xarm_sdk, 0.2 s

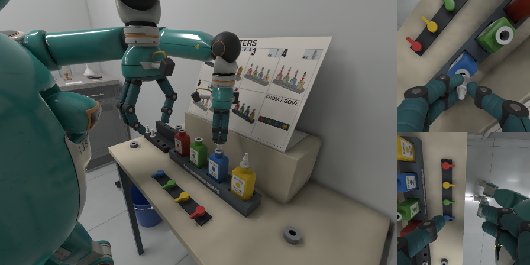R 294 -122 275, -1 0 -100, -96 -29 1, 49, tips 0 -33 145, 12 32 147, -12 32 146. L 490 -104 179, -2 -1 -100, 61 79 -2, 3, tips 0 11 146, 12 -8 147, -12 -9 147. Base. Camera 205 -490 427, 43 78 -44, 87 -48 0
right.set_servo_cartesian([294.5, -121.6, 275.2, 179.7, 0.2, -73.2])
right.set_gripper_position(328)
right.move_thumb(0.0, -33.5, 145.5)
right.move_index(11.5, 32.5, 146.7)
right.move_middle(-11.5, 32.2, 146.4)
left.set_servo_cartesian([489.6, -104.0, 179.3, -179.1, -0.4, 142.6])
left.set_gripper_position(21)
left.move_thumb(0.0, 11.4, 145.5)
left.move_index(11.5, -8.2, 146.8)
left.move_middle(-11.5, -9.3, 146.7)
base.move(0.0, 0.0, 0.0)

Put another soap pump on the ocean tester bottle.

right.set_servo_cartesian([294.6, -121.4, 275.4, 179.7, 0.2, -73.2])
right.set_gripper_position(329)
right.move_thumb(0.0, -33.0, 145.5)
right.move_index(11.5, 32.0, 146.7)
right.move_middle(-11.5, 32.5, 146.4)
left.set_servo_cartesian([489.6, -104.0, 173.3, -179.1, -0.4, 142.5])
left.set_gripper_position(0)
left.move_thumb(0.0, 7.0, 144.1)
left.move_index(11.5, -4.6, 145.5)
left.move_middle(-11.5, -6.2, 145.7)
base.move(0.1, 0.0, 0.0)
